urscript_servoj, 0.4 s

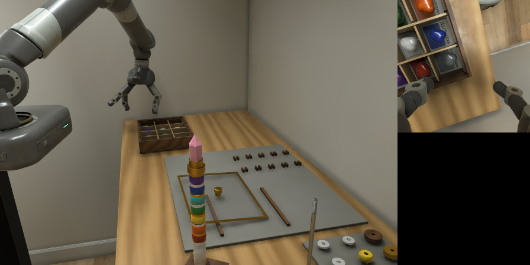R joints -51 51 28 77 -38 70 -112, 270 604 109, -12 -3 -99, -99 13 11, 99, tips 0 -62 176, 30 123 159, 0 60 178, -30 125 156. Torso joints 745. Base. Camera 555 -752 486, -3 94 -35, 100 2 -3
servoj([-0.8956, 0.8962, 0.4842, 1.3511, -0.6545, 1.2271, -1.9552])
rq_move(89)
set_thumb([0.000, -0.062, 0.176])
set_index([0.030, 0.123, 0.159])
set_middle([0.000, 0.060, 0.178])
set_ring([-0.030, 0.125, 0.156])
set_torso([0.745])
set_base([0.000, 0.000, 0.0000])

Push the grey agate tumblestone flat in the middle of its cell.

servoj([-0.9821, 0.9656, 0.4095, 1.2021, -0.7516, 1.3212, -1.9624])
rq_move(88)
set_thumb([0.000, -0.062, 0.177])
set_index([0.030, 0.125, 0.157])
set_base([0.000, 0.000, 0.0002])
